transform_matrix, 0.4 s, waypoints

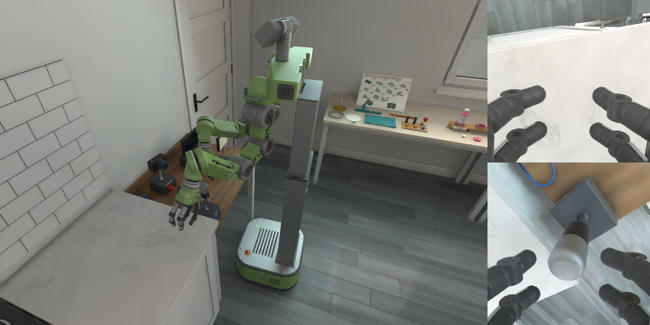R 304 339 262, -2 29 -96, -65 -73 -21, 56, tips 18 -36 146, 18 36 146, -18 36 146, -18 -36 146. L 246 658 310, 14 40 -91, 19 89 42, 40, tips 18 28 146, 18 -28 146, -18 -28 147, -18 28 147. Base. Camera -183 1259 1111, 24 -77 -60, -95 -30 0
right matrix: 0.759 -0.651 -0.022 0.304 -0.618 -0.731 0.290 0.339 -0.205 -0.207 -0.957 0.262; gripper: 0.056; thumb: 0.018 -0.036 0.146; index: 0.018 0.036 0.146; middle: -0.018 0.036 0.146; ring: -0.018 -0.036 0.146
left matrix: -0.972 0.190 0.142 0.246 0.231 0.888 0.397 0.658 -0.051 0.418 -0.907 0.310; gripper: 0.040; thumb: 0.018 0.028 0.146; index: 0.018 -0.028 0.146; middle: -0.018 -0.028 0.147; ring: -0.018 0.028 0.147
base: 0.000 0.000 0.000

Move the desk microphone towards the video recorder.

right matrix: 0.764 -0.645 -0.026 0.303 -0.612 -0.737 0.289 0.360 -0.205 -0.205 -0.957 0.194
left matrix: -0.972 0.189 0.142 0.246 0.231 0.889 0.396 0.658 -0.051 0.418 -0.907 0.309; gripper: 0.041; thumb: 0.019 0.029 0.147; middle: -0.018 -0.029 0.147
